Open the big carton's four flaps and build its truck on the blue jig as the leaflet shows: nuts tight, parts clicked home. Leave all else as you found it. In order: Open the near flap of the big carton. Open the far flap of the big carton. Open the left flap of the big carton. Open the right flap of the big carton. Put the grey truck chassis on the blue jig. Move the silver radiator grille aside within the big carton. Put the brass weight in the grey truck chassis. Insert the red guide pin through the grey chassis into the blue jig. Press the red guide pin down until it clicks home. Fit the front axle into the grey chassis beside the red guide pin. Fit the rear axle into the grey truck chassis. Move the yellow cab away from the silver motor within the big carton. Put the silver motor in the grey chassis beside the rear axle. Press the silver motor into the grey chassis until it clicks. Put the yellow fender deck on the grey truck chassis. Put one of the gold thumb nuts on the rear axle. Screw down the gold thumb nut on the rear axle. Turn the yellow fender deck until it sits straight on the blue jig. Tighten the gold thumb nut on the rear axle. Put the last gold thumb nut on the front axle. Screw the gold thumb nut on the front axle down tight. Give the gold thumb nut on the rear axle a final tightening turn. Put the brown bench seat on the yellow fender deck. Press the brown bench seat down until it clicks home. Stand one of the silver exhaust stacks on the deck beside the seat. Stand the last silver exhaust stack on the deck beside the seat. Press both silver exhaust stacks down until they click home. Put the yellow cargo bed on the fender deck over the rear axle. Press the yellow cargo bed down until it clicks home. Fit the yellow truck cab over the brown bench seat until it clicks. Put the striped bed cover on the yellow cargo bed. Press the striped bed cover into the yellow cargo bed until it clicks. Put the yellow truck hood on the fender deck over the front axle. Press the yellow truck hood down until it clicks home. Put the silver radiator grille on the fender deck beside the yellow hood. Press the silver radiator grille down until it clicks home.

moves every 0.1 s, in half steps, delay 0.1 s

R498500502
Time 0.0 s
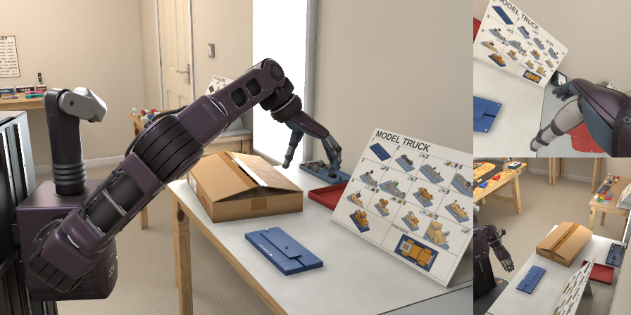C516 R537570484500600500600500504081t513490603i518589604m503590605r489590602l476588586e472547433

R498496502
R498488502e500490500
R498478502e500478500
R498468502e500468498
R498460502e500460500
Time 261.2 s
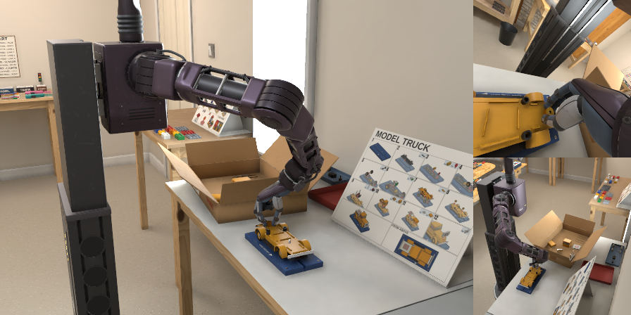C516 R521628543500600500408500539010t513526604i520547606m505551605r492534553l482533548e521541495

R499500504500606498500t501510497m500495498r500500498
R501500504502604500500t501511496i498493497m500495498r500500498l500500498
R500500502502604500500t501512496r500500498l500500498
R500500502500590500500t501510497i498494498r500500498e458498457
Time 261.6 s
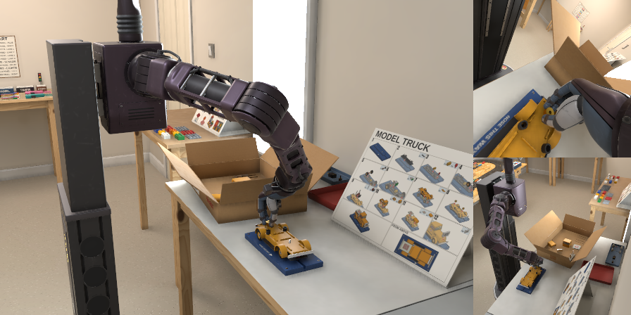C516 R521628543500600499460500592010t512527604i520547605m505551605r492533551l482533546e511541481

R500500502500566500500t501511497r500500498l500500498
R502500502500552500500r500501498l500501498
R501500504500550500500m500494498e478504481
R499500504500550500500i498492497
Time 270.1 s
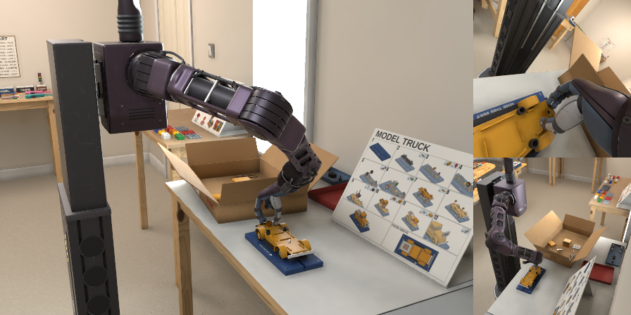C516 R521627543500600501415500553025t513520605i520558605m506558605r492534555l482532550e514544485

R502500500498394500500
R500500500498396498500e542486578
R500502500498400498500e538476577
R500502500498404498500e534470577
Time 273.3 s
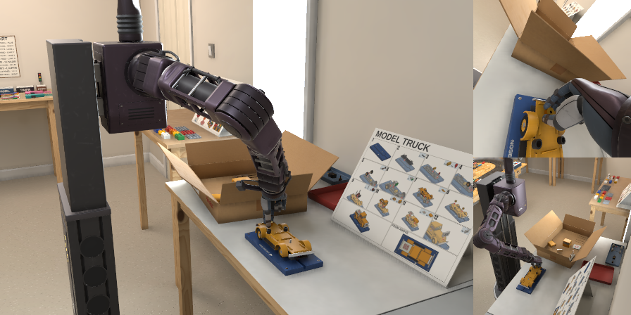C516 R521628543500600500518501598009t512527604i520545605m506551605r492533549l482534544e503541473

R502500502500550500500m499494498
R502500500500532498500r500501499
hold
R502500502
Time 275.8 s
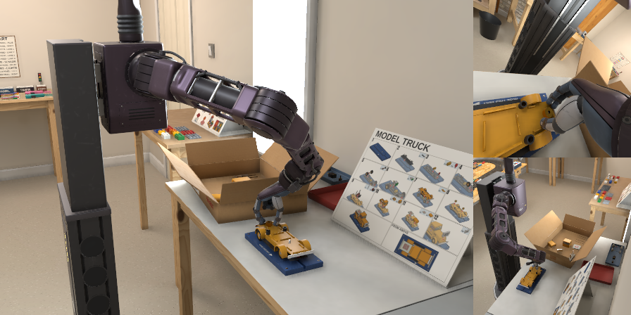C516 R521628543499600500408499538025t512520604i520558605m505558606r492534555l482532550e518545491

R498504500498482500500
hold
hold
R500502500
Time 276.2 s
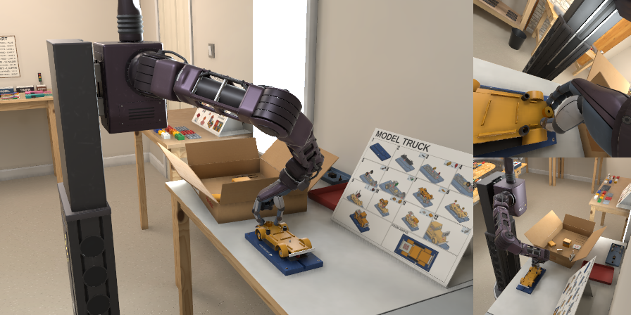C516 R521628543499600500402499518025t512520604i520558605m505557605r492534555l482532550e520545495

R500502500500502498500t500505500i500495500m500496500
R498504498500506498500
R498504498500508498500t500505500i500495500
R500504498498510498500t500504500i500495500m500496501
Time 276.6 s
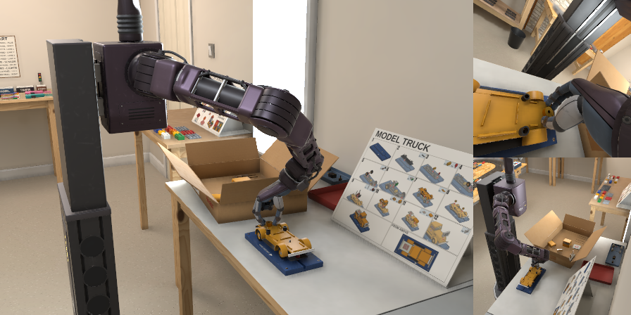C516 R521628543500600501402499520018t512524605i520554605m505555605r492534555l482532550e520545495

R500504500498520498500t501500500i500495500
R500504500498538500500t501499500i500495500m500497501
R498502500500560500500i500495500m500501501
R498502502500576498500t500506499i500499499m500499500
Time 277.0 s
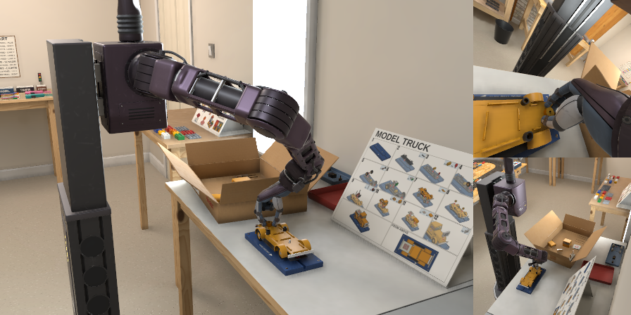C516 R521628542499600500408499538013t513524605i520549606m505551605r492534555l482532550e518545492

R500502502500582498500t501511498i499498499m500497499r500500498l500501499e467492453
R503502504500580500500t501514496i499497498m500495498l501500498
R503502504500562500500r500500497
R503502504500532498500t500510497i499496499l501500498
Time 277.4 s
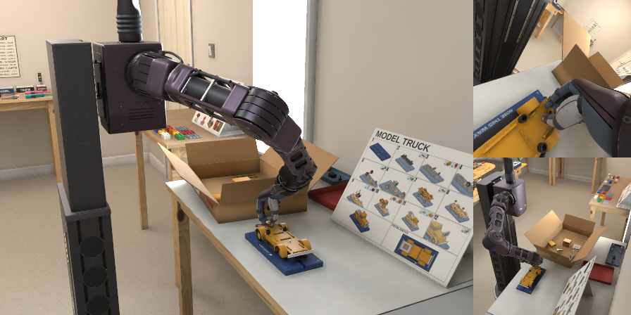C516 R521628542499600500441500581009t513528604i520548605m505551605r492534554l482533548e512544482

Ri499496498r500500498l500500498
Rr500500498l500500498
R502502502500502500500r500500498l500500498
hold
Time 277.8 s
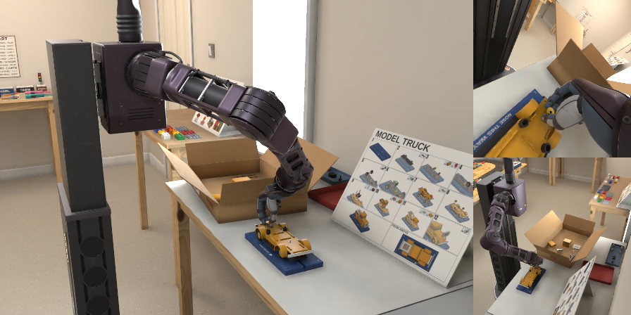C516 R521628543500600500447500585009t514528604i519548604m506551605r492533551l482533546e510543480

Rr500500498l500501498
Rt500514495i499494498m499492497
R503502504500504500500t502527487i498487495m499486493r500501499
R503502504500510500500t505540475i497480490m498479488r500501499l500501499
R503500504500524500500t505540474
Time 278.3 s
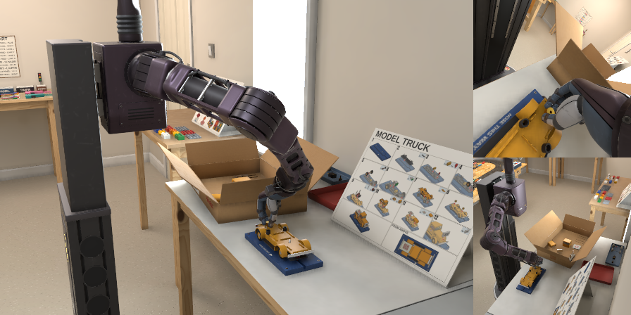C516 R521628543500600500448500585008t514528604i520547604m505551604r492534549l482534544e510543480

R503500504500538498500m498478487r500501499
R503502504500550498500t503538475l500501499
R502502502500556500500m498477487r500501499
R504502501500558500500e487482484
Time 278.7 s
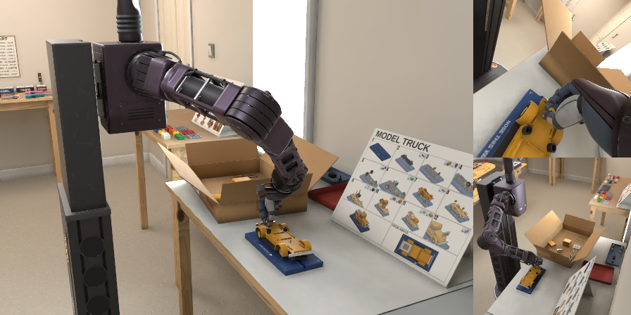C516 R521628543500600500469500595005t516531603i518545604m505551604r492535548l482535543e507542477

R504502501500558500500e487488486
R505502503500556500500t501536476i498482491m499477486r499501499e478502481
R504502501500552500500
R504502501500552500500
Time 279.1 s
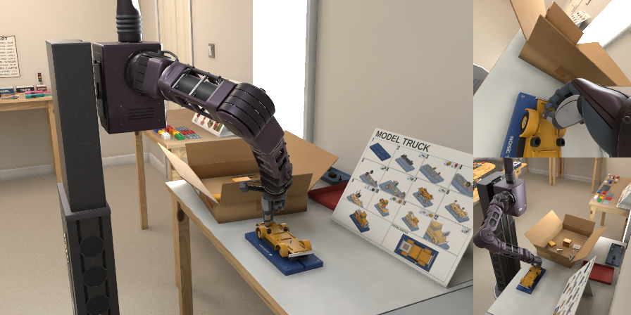C516 R521628543500600499508501600004t516532603i518546604m505551605r492535547l482535543e504541474

R504502501502552500500
R504502499502544498500
R506500499500526498500
Rt500536477i497483491m499476486
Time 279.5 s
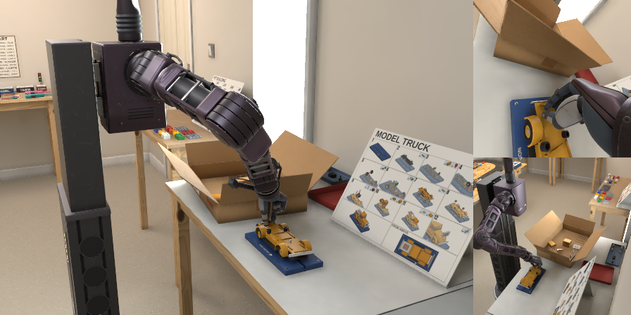C516 R521628543500600500540500591004t516532603i519545604m504551605r491536547l482535543e498545470

hold
R504502499
R504502499t499536477i497484491m499476485
Rt499531482i497486493m499479488
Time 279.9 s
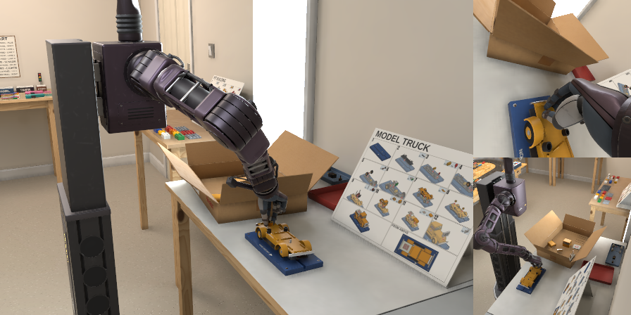C516 R521628543500600500544500590004t516532603i520545604m505551605r491536547l482535543e498545470

R504502497500498500500t498514494i499494497m500490496
R504502497500496500500t500499500i501500500m501500500
R505502495500496500500t501497500i501502500m501503500
R504502497500494500500t500496500i501504500m500505500
